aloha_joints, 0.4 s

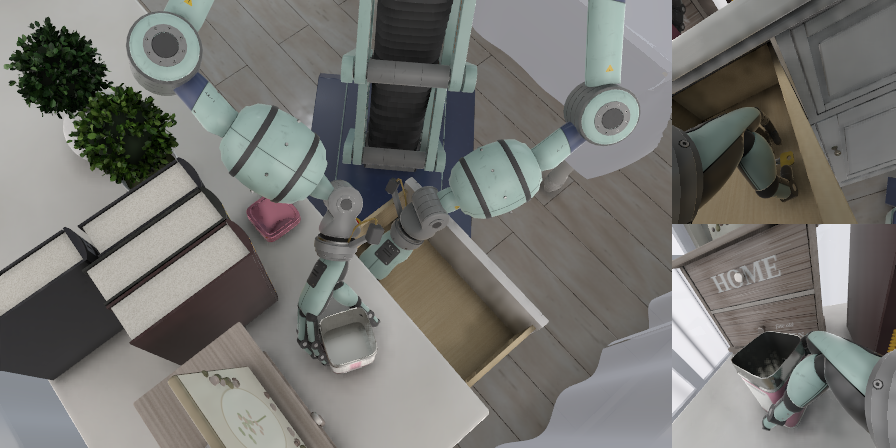R joints 81 24 -113 90 -165 63 -13, 684 -66 229, 55 50 -67, 67 -74 0, 81, tips 15 -4 125, 21 94 125, 4 91 126, -12 88 122. L joints 45 19 -87 77 31 -34 41, 495 -41 6, -8 -12 -99, -79 62 -1, 21, tips 16 -22 107, 17 -73 108, 6 -44 74, -10 -40 66. Torso joints 367. Camera 826 -50 1113, -35 -6 -94, -11 99 -2
[0.782, 0.324, -1.510, 1.343, 0.540, -0.602, 0.708, 0.22, 0.016, -0.022, 0.107, 0.017, -0.073, 0.108, 0.006, -0.044, 0.074, -0.010, -0.040, 0.066, 1.414, 0.421, -1.966, 1.567, -2.881, 1.094, -0.232, 0.84, 0.015, -0.004, 0.125, 0.021, 0.094, 0.125, 0.004, 0.091, 0.126, -0.012, 0.088, 0.122, 0.367]

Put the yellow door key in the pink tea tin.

[0.893, 0.310, -1.674, 1.255, 0.893, -0.438, 0.398, 0.23, 0.016, -0.022, 0.107, 0.017, -0.073, 0.108, 0.006, -0.044, 0.074, -0.010, -0.040, 0.066, 1.414, 0.422, -1.966, 1.566, -2.878, 1.092, -0.233, 0.69, 0.016, 0.008, 0.127, 0.020, 0.079, 0.126, 0.004, 0.088, 0.125, -0.012, 0.087, 0.122, 0.367]
